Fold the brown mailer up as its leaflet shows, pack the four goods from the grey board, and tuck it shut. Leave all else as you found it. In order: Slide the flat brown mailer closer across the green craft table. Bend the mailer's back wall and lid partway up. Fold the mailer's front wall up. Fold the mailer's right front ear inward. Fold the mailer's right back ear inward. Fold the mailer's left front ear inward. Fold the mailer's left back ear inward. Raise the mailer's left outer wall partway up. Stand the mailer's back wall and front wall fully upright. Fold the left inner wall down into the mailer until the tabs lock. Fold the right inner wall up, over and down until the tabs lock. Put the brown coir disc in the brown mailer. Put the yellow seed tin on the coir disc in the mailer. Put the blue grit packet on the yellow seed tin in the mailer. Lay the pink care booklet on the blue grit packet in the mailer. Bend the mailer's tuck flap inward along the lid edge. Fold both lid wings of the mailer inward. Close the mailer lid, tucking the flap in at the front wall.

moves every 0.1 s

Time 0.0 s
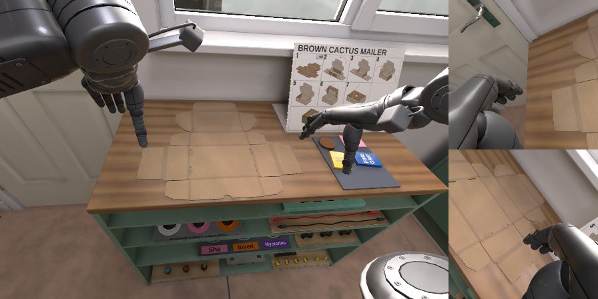C545 R562575329500600500448500586096t515488623i521606624m504606625r487607622l472604602e618508246 L463564328500600500551500414096t515512623i521394624m504394625r487393622l472396602e412530261 E469537

R499499499 L499499499
R499496499 L500496499
R500491498e508502501 L500490498e503503502
R500483498501500500500e514499503 L500482498501500500500e505502502
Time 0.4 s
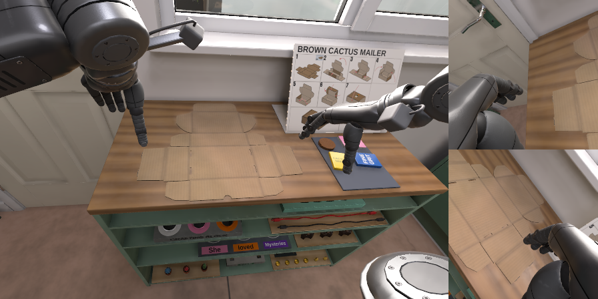C544 R561575329500600500448500586096t515488623i521606624m504606625r487607622l472604602e619510247 L463563329500600500551500414096t515512623i521394624m504394625r487393622l472396602e412532262 E469537

R501475498e516492505 L500475498e507497500
R500470498e513486506 L500470498e509490499
R500468499e511484505 L500468498e510487499
R499471500500500500500e509483505 L499472499e509486499
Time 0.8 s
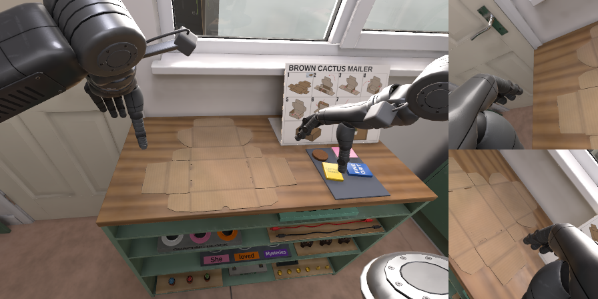C542 R558575334500600501448499586096t515488623i521606624m504606625r487607622l472604602e621517254 L459563334500600501552501414096t515512623i521394624m504394625r487393622l472396602e411540267 E469537

R499476500e508482505 L499477500e507486498
R498476500e507482505 L499477500e507486498
R499477500e506482505 L499478499e507486498
R499478500e506482505 L498479499e507487498
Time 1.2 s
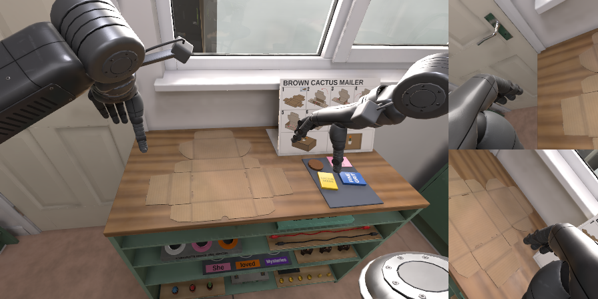C540 R555576339499600501448499585096t515488623i521606624m504606625r487607622l472604602e621520260 L456564338500600501552500415096t515512623i521394624m504394625r487393622l472396602e411545270 E469537

R499478499e506481505 L499478500e507486498
R498476499e505480505 L499476500e508485499
R498475500e505480505 L499476500e509486500
R499477500e504481506 L498479500e508489500
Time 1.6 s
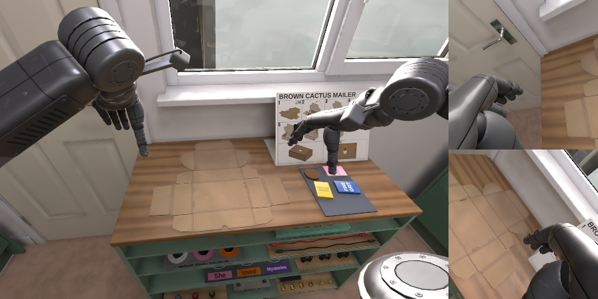C539 R553577342499600501448499585096t515488623i521606624m504606625r487607622l472604602e620523266 L454566341500600500552500415096t515512623i521394624m504394625r487393622l472396602e411550272 E469537

R498480500e504480506 L498482501e508492500
R499486500499500499500e503483505 L498488500e508498501
R498494500e502492504 L499495500499500500500e509505502
hold
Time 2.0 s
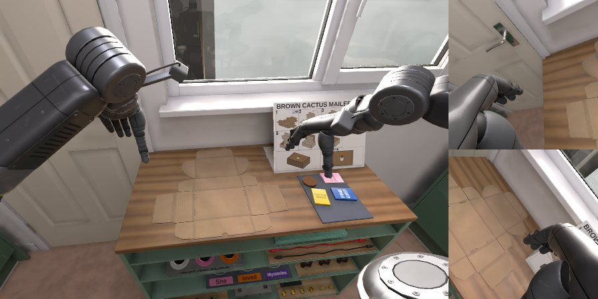C538 R552581344500600500448500585096t515488623i521606624m504606625r487607622l472604602e621524270 L453569344500600500552500415096t515512623i521394624m504394625r487393622l472396602e412556274 E469537

hold
hold
hold
hold
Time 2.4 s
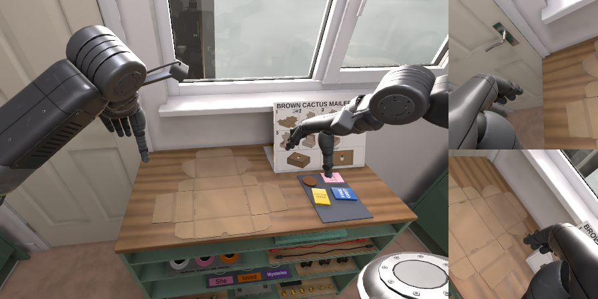C538 R552580344500600500448500585096t515488623i521606624m504606625r487607622l472604602e621524270 L453569344500600500552500415096t515512623i521394624m504394625r487393622l472396602e413556275 E469537

B500499495
B499495483
B498491467
B497486451
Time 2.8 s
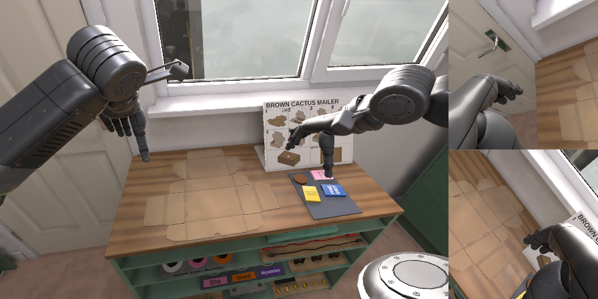C538 R552580344501600500448501585096t515488623i521606624m504606625r487607622l472604602e620524272 L453569344500600500552499415096t515512623i521394624m504394625r487393622l472396602e413556273 E469537

B496483439
B496480431
B496480428
B496480428
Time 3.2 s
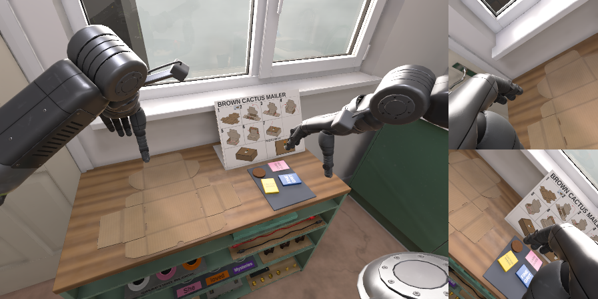C538 R552580344500600500448500585096t515488623i521606624m504606625r487607622l472604602e618524272 L453569344500600499552500415096t515512623i521394624m504394625r487393622l472396602e411556272 E469537

B496482435
B496485445
B497489458
B498493473
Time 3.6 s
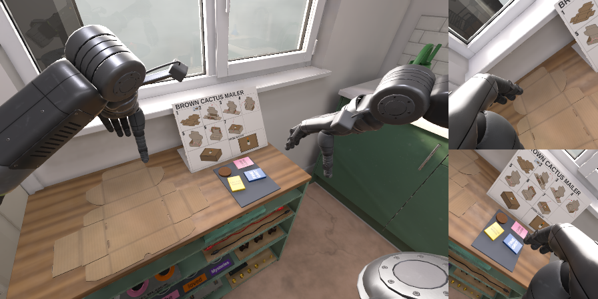C538 R551580344500600500448500585096t515488623i521606624m504606625r487607622l472604602e619524271 L452569343500600500552500415096t515512623i521394624m504394625r487393622l472396602e411556273 E469537

hold
hold
hold
R499499500500500500500
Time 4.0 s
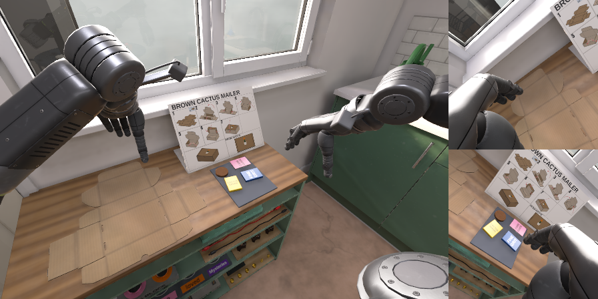C538 R552580344500600500448500585096t515488623i521606624m504606625r487607622l472604602e621524270 L453569343500600500552500415096t515512623i521394624m504394625r487393622l472396602e413556274 E469537

hold
R501499500
hold
hold
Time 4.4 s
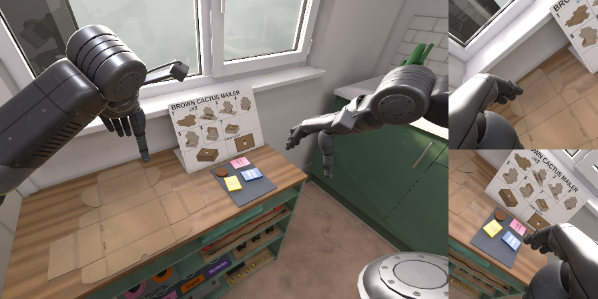C538 R552580344500600500448500585096t515488623i521606624m504606625r487607622l472604602e620524269 L453569344500600500552500415096t515512623i521394624m504394625r487393622l472396602e413556275 E469537

hold
E504502
E524514
E556532
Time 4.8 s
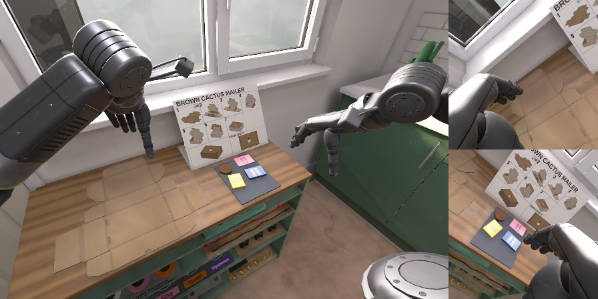C539 R557580342500600500452500588096t515488623i521606624m504606625r487607622l472604602e622524264 L458568346500600500548500412096t515512623i521394624m504394625r487393622l472396602e415555279 E471538

E587551
E604560
E600558
E574543
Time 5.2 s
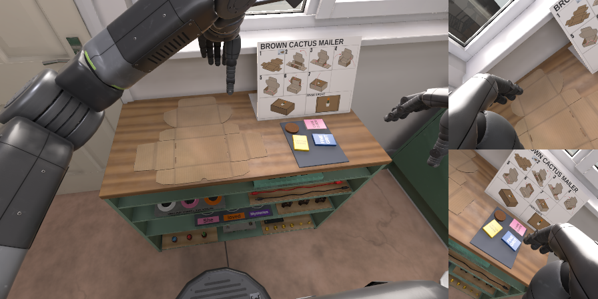C553 R597575314500600500490500599096t515488623i521606624m504606625r487607622l472604602e627519217 L508564356500600500510500400096t515512623i521394624m504394625r487393622l472396602e442551311 E494552

hold
hold
hold
hold
hold
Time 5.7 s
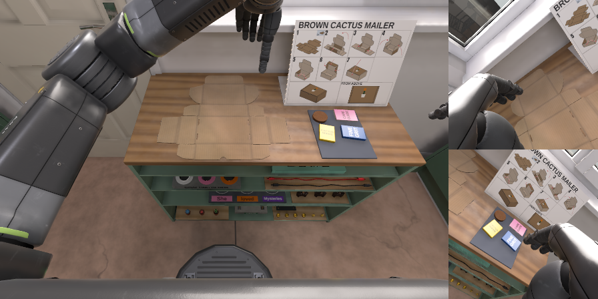C556 R605574305500600500500500600096t515488623i521606624m504606625r487607622l472604602e625518205 L520562355500600500500500400096t515512623i521394624m504394625r487393622l472396602e450550317 E500555

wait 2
R499499500 Lt500501499i500498499
Lt500508497i500491496m500495498r500498499
Lt499515492i500484491m500490494r500492495l499495497
Lt501520487i500479485m500482487r500483489l499489492
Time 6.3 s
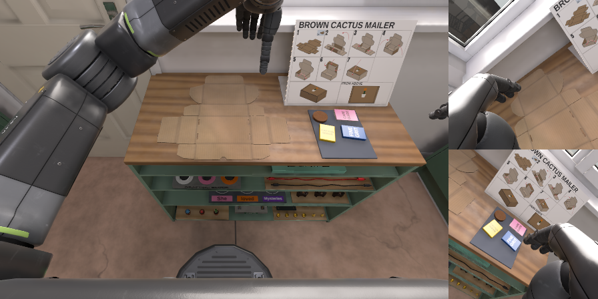C556 R605574305500600500500500600096t515488623i521606624m504606625r487607622l472604602e625518205 L520562355500600500500500400096t515523618i521385620m504387621r487388618l471393600e450550317 E500555

Lt501517487i500484488m500482486r500482487l498483485
Lt500510491i500490490l499487488
Li500495494m500493494r500493494
Lt499501498m500497498r500495496l499496495
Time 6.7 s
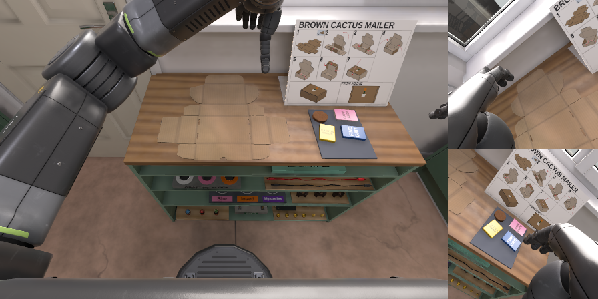C556 R605574305500600500500500600096t515488623i521606624m504606625r487607622l472604602e625518205 L520562355500600500500500400096t515536607i521371608m504370608r487372606l470378587e450550317 E500555

Lt500500499i500499499l499497496
Rt500499499i500502499
Rt500492497i500509496m500505498r500502499
Rt498485492i500517490m500514492r500510495l499505497
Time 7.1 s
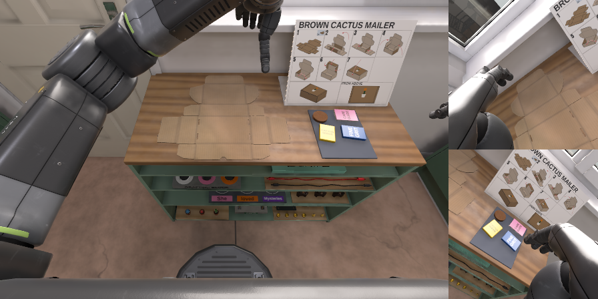C556 R605574305500600500500500600096t515483621i521609623m504609624r487608621l472605602e625518205 L520562355500600500500500400096t515536606i521370607m504369608r487369604l470377586e450550317 E500555

Rt499480487i500522485m500518487r500514491l499511492
Rt499484487i500517487m500517486r500520485l498517485
Ri500511490m500512490l499513488
Rt501496495i500504495m500506495
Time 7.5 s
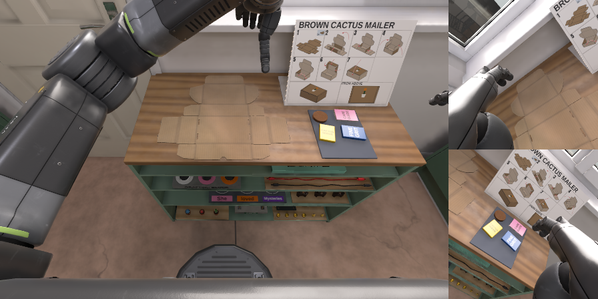C556 R605574305500600500500500600096t514465608i521630608m504629609r487629606l470621588e625518205 L520562355500600500500500400096t515536606i521370607m504369608r487369604l470377586e450550317 E500555

Rr500503497l499505495
Rl499504496
hold
R500500502
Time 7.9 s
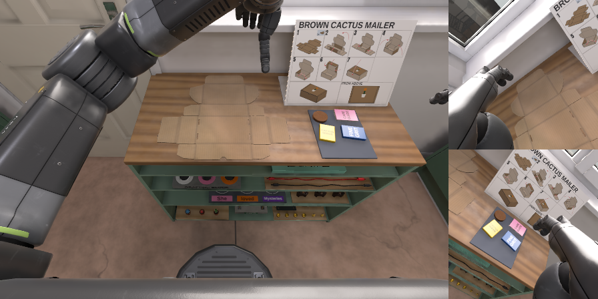C556 R605574305500600500500500600096t515464606i521630607m504630608r487630604l469625584e625518205 L520562355500600500500500400096t515536606i521370607m504369608r487369604l470377586e450550317 E500555

R501502506500501501500e506508505
R501505510500501503500e510515510
R502509514500501504500e514521514
R502512518500501504500e515523519
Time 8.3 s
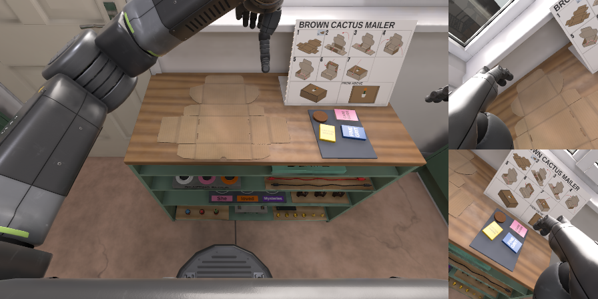C556 R606576309496600500501500600096t515464606i521630607m504630608r487630604l469625583e628522208 L520562355500600500500500400096t515536606i521370607m504369608r487369604l470377586e450550317 E500555

R502515523499501505500e517527525
R500517527499501505500e518534529 L499500500
R497520531498502505500e517536535
R493523534498502504500e514536541
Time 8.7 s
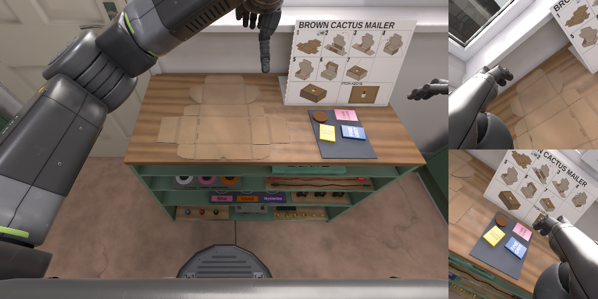C556 R606584319489599498503502600096t515464606i521630607m504630608r487630604l469625583e635534219 L520563355500600500500500400096t515536606i521370607m504369608r487369604l470377586e450550317 E500555

R489526537497501504500e511538547
R484526540497500503500
R479526542496500502500
R474526542495500501500
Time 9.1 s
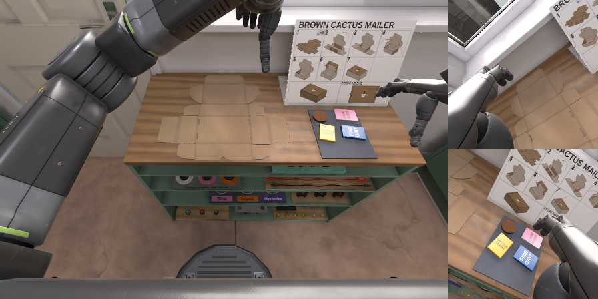C556 R599594334485599493503508600096t515464606i521630607m504630608r487630604l469625583e637548238 L520563355500600500500500400096t515536606i521370607m504369608r487369604l470377586e450550317 E500555

R470525542496499499500e492528558
R466522540496499498500e487523557
R464518538497498496500e483519555
R463515535497498495500e480516552
